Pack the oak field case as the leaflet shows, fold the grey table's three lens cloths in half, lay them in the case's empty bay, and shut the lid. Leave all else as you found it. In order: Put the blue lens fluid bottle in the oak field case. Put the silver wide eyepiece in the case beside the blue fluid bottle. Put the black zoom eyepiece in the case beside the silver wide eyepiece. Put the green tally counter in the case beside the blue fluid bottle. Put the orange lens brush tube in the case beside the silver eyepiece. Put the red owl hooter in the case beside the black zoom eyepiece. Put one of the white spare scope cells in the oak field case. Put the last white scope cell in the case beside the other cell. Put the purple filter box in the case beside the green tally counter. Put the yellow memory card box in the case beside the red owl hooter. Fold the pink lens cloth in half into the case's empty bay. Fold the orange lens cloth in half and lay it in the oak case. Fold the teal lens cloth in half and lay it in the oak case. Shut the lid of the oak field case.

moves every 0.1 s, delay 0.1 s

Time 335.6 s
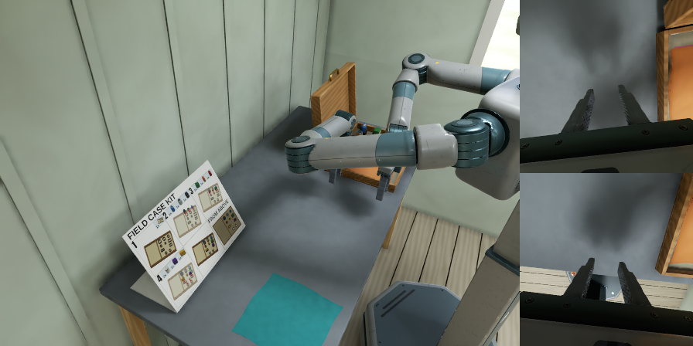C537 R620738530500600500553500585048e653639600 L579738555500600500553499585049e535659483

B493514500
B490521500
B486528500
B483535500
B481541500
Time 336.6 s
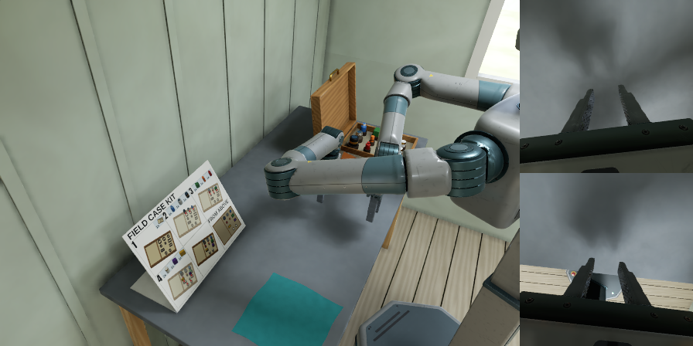C537 R604739501500600500553500585048e636639568 L563739526500600500553500585049e518659451

B469564500
B468566501
B468567501
B468567501
B468567500
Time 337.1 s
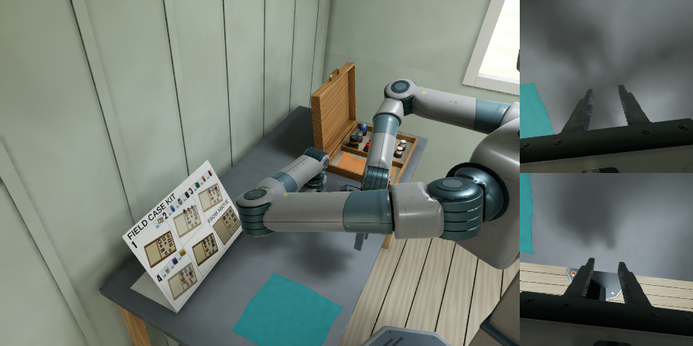C537 R585738464500600500552500585048e618639535 L544738490500600500552499585049e500659417

B468566500
B469564500
B471561501
B472558501
B474554501
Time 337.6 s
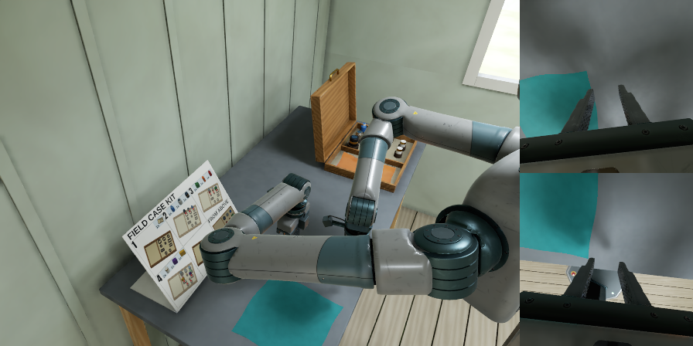C537 R567738430500600500552500585048e601639501 L526738456500600501552499585049e483659384

B476550500
B479545500
B481539500
B484533501
B487526501
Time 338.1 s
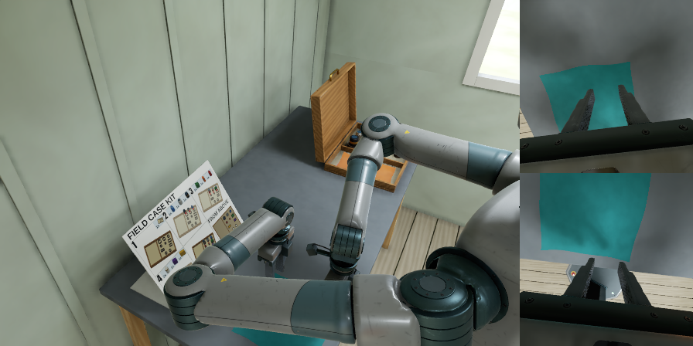C537 R554738405500600500552500585048e587639477 L513738431500600501552499585049e470659359

B491520500
B494513500
B497506500
hold
hold
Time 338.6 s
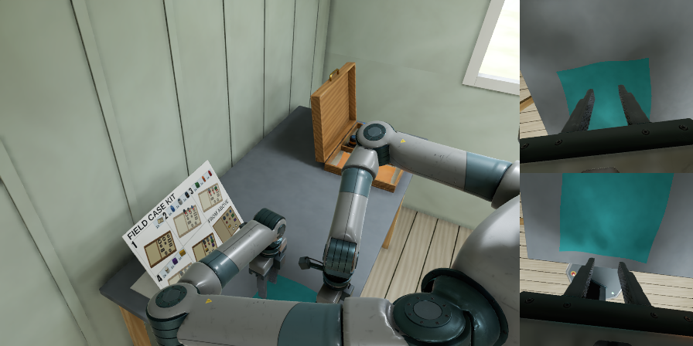C537 R549739396500600500552500585048e583639467 L508738422500600501552499585049e465659350

R501502500 L501501500
R499505499 L498505500
R497511500 L496510500
R496516501 L495515502
R496522503 L495519503
